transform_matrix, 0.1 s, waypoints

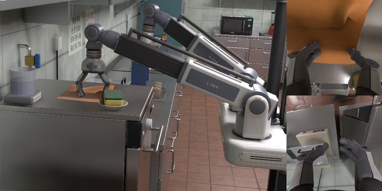R 529 -266 1253, 12 0 -99, 8 100 1, 28, tips 0 -23 146, 12 22 147, -12 22 147. L 675 146 1187, 1 0 -100, -100 3 -1, 70, tips 0 44 146, 12 -43 147, -12 -43 147. Camera 293 1806 1632, 11 -96 -25, -99 -12 4
right matrix: -0.989 0.081 0.122 0.529 0.081 0.997 -0.005 -0.266 -0.122 0.005 -0.993 1.253; gripper: 0.028; thumb: 0.000 -0.023 0.146; index: 0.012 0.022 0.147; middle: -0.012 0.022 0.147
left matrix: -0.029 -1.000 0.008 0.675 -1.000 0.029 0.001 0.146 -0.001 -0.008 -1.000 1.187; gripper: 0.070; thumb: 0.000 0.044 0.146; index: 0.012 -0.043 0.147; middle: -0.012 -0.043 0.147

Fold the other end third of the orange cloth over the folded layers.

right matrix: -0.990 0.076 0.120 0.530 0.076 0.997 -0.007 -0.266 -0.120 0.002 -0.993 1.253; thumb: 0.000 -0.024 0.146; index: 0.012 0.021 0.147
left matrix: -0.053 -0.999 0.005 0.696 -0.999 0.053 0.004 0.223 -0.005 -0.005 -1.000 1.183; gripper: 0.071; thumb: 0.000 0.044 0.145
